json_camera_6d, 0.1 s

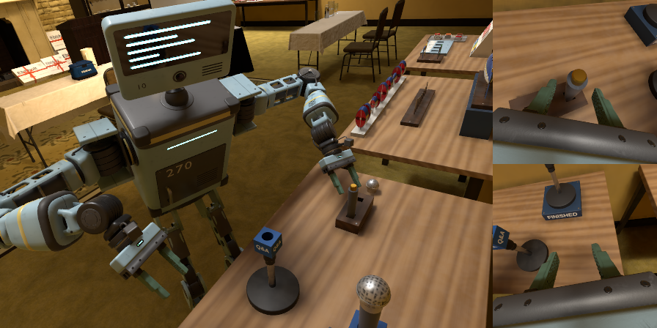R -157 250 673, 71 70 7, -44 52 -73, 55. L 348 79 1067, 36 91 -21, -91 29 -29, 60. Base. Camera 1600, -11 -84 -53
{"right": {"position": [-0.157, 0.250, 0.673], "rotation": [0.552, -0.489, -0.675, -0.441, 0.516, -0.735], "gripper": 0.055}, "left": {"position": [0.348, 0.079, 1.067], "rotation": [0.199, -0.296, -0.934, -0.911, 0.295, -0.287], "gripper": 0.060}, "base": [0.000, 0.000, 0.000]}

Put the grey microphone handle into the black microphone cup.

{"right": {"position": [-0.157, 0.250, 0.673], "rotation": [0.552, -0.489, -0.675, -0.441, 0.516, -0.735], "gripper": 0.055}, "left": {"position": [0.356, 0.099, 1.064], "rotation": [0.207, -0.291, -0.934, -0.908, 0.298, -0.295], "gripper": 0.060}, "base": [0.000, 0.000, 0.000]}
